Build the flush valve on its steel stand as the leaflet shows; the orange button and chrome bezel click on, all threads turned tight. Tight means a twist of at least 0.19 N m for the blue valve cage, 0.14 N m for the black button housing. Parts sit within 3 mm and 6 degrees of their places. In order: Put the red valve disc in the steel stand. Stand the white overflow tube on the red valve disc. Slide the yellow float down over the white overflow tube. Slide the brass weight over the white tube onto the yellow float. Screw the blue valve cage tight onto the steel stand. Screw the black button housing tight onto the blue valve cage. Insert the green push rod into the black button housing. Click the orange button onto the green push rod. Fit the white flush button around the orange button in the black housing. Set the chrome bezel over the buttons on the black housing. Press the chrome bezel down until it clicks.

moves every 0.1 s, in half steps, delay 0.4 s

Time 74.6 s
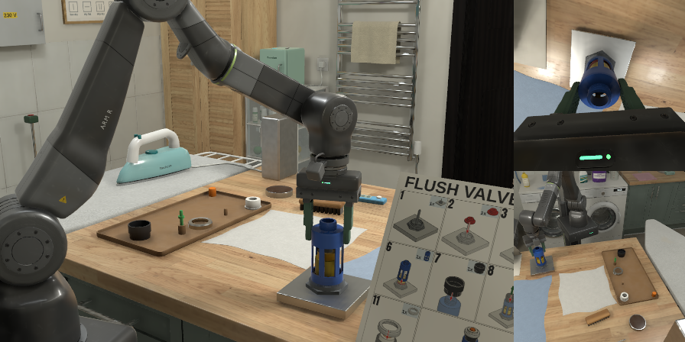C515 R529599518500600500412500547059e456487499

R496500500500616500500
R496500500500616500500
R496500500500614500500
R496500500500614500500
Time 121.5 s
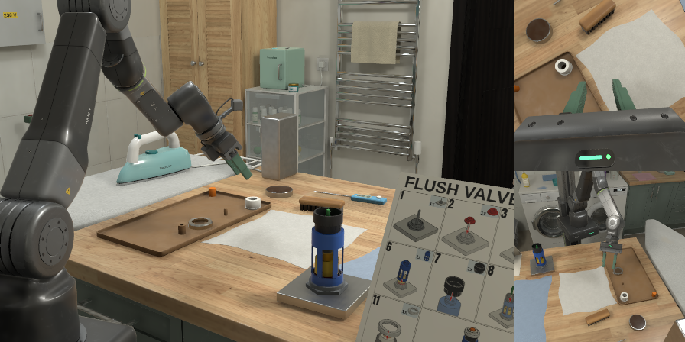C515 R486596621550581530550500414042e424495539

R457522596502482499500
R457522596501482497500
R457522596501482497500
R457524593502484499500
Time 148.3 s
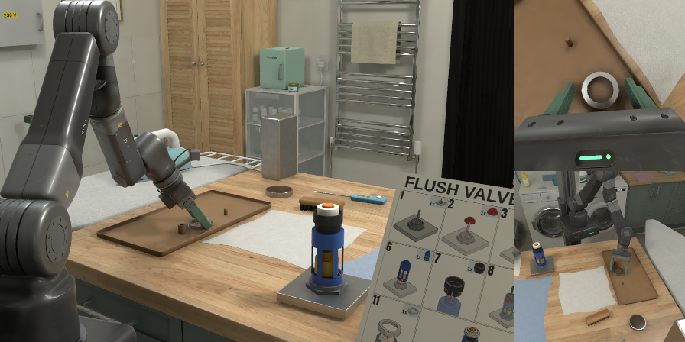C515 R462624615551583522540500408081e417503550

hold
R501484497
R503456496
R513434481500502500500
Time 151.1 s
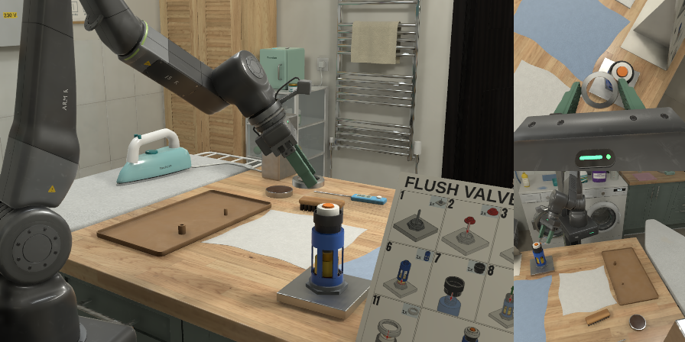C515 R526574525556583497494500400060e426474490

R500508496
hold
hold
hold
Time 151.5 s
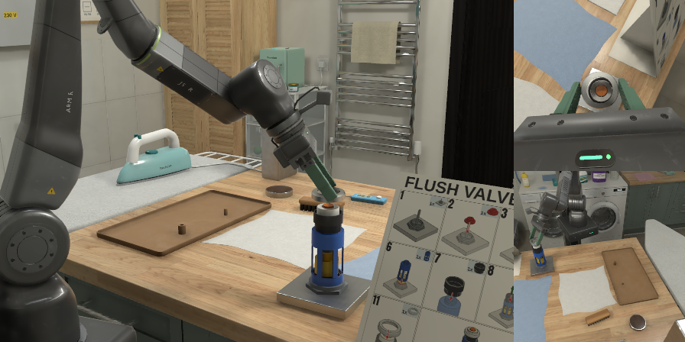C515 R531577518556583495491500400060e431475491

hold
R496498502
hold
hold
R498500501
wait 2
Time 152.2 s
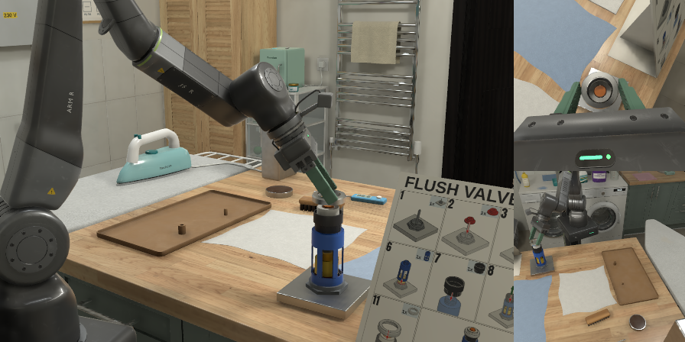C515 R531577518556583495491500400060e431475491

R497508499
R497516499
R497522499
R497524499
R497522499
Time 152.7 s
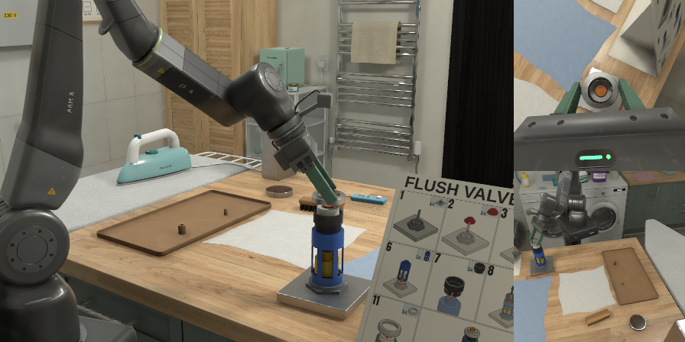C515 R531578518556583495491500400060e431476491

R498520501
R497512499
hold
hold
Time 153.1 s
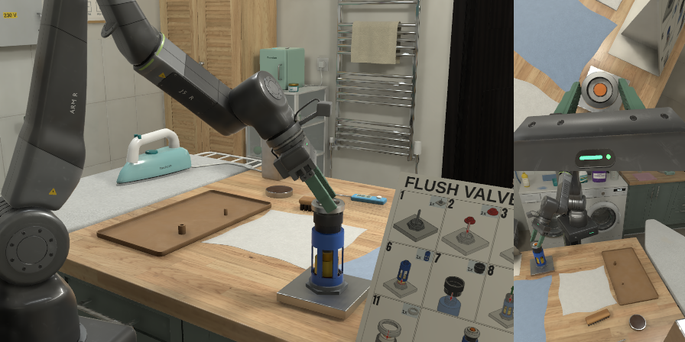C515 R531583518556583495491500400060e434477493

R498498501500500500510
hold
hold
hold
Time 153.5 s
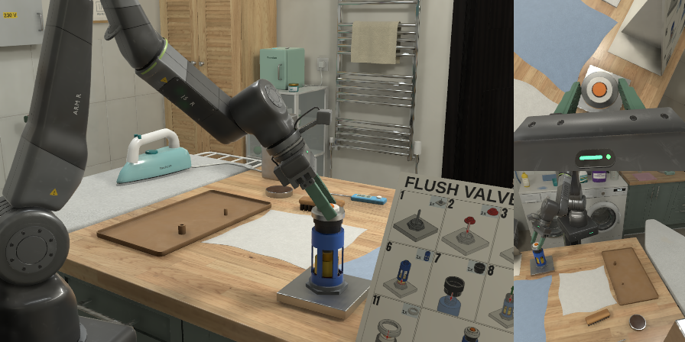C515 R531585518556583495490500400059e435477493

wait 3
R500486500
R500474500
R498478501
R497490499
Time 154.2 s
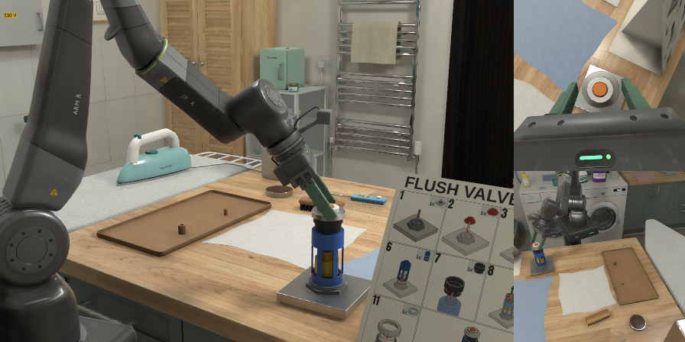C515 R531585518556583495491500400070e435477493

hold
hold
hold
R498500501500500500475
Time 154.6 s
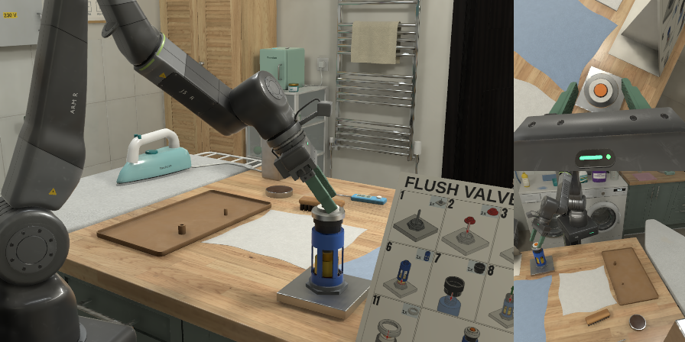C515 R531581518556583495491500400070e433476492

hold
hold
hold
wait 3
R499506498
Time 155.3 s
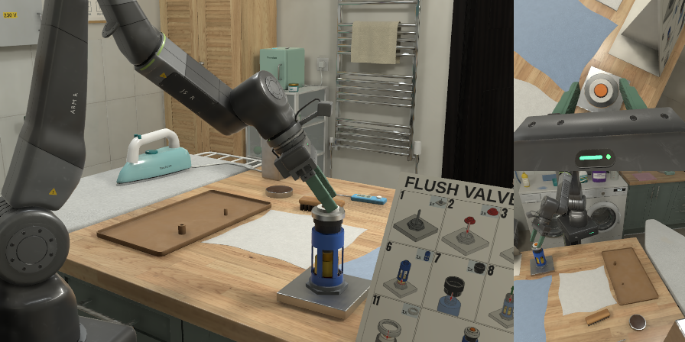C515 R531581518556583495491500400045e433476492

R497512499
R497510499
hold
hold
R497512499
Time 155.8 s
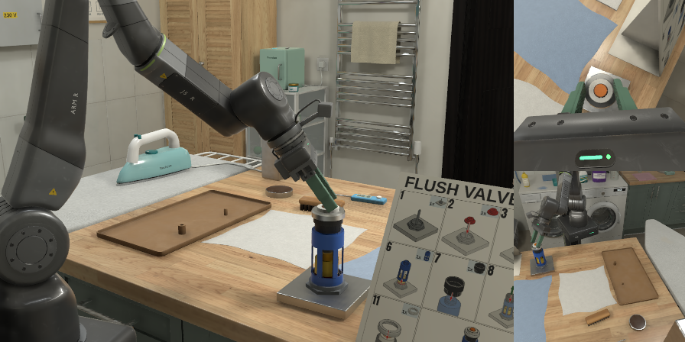C515 R531583518556583495491500400045e434476493

R497518499
R497524499
R497530499
R497536499
R497542499
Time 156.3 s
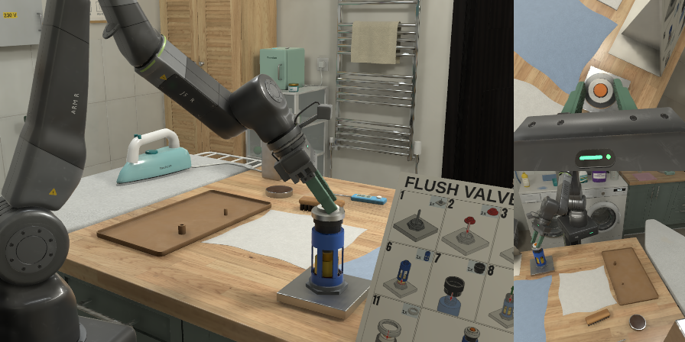C515 R531583518557582495491500400045e434477493

R499546498
R499548498
R499550498
hold
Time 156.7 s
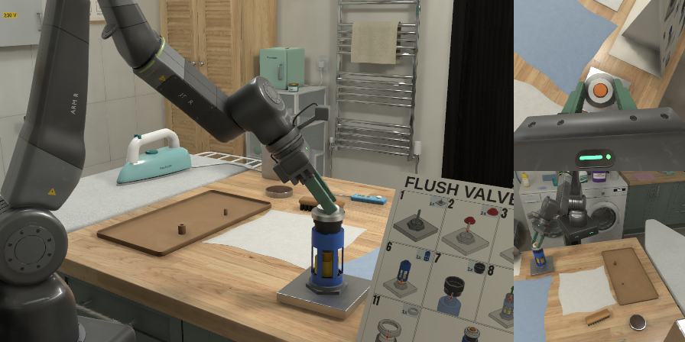C515 R531583518558581495491500400045e435477493

hold
R499534498
R499520498
R497510499
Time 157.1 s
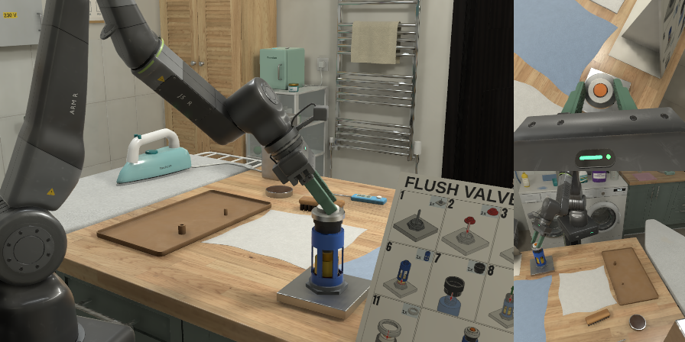C515 R531583518559580495491500400045e435477493

R498502501
hold
hold
R497502499
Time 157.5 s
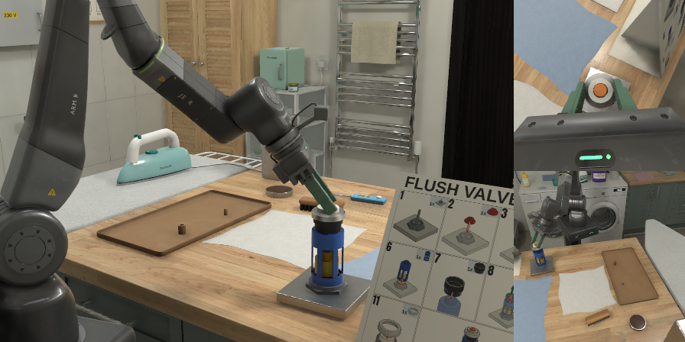C515 R531583518558581495491500400045e434477493

hold
R497498499500500500540
R496478500500500500540
R491454500500500500540
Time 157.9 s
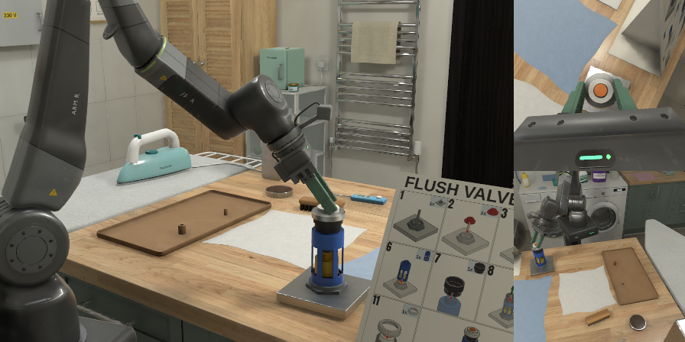C515 R531583518556582495491500400045e434477493

R477436502500500500540
R461430503500500500540
R453434504500500500520
R453444504
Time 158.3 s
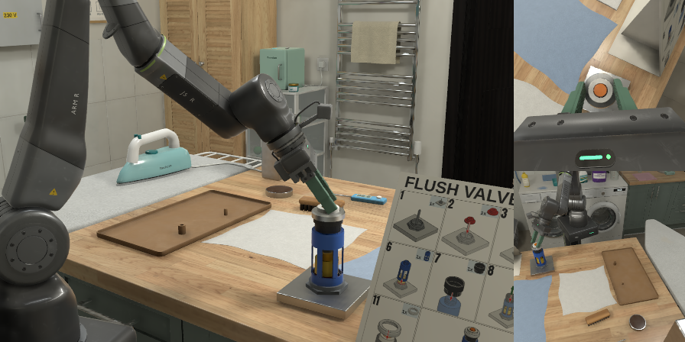C515 R531580518556583495491500400045e431475491

R462458504
R472470502
R486482502
hold
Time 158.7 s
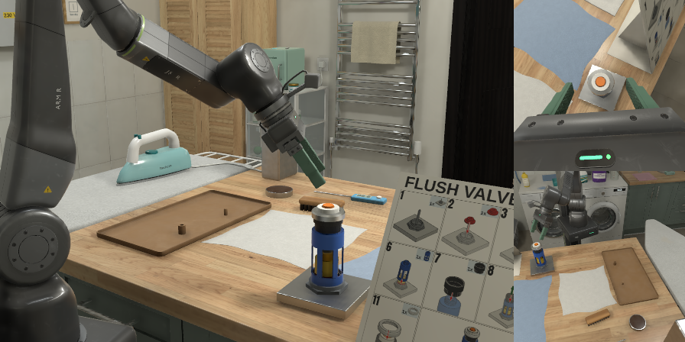C515 R523566519556582495491500400085e419472484

R500500500
hold
hold
hold
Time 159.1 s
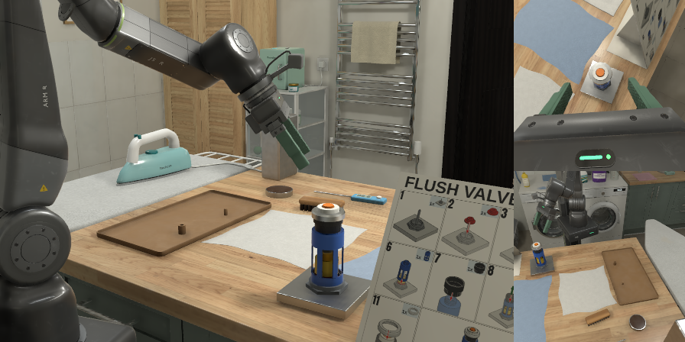C515 R518560519556583495491500400090e415472481

hold
hold
hold
hold
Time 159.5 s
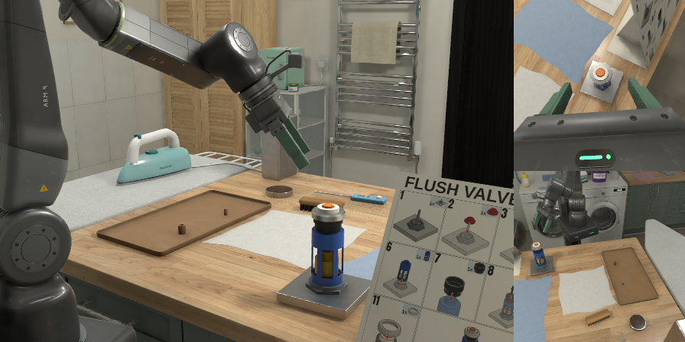C515 R519561519556583495491500400090e415472481

hold
hold
hold
hold
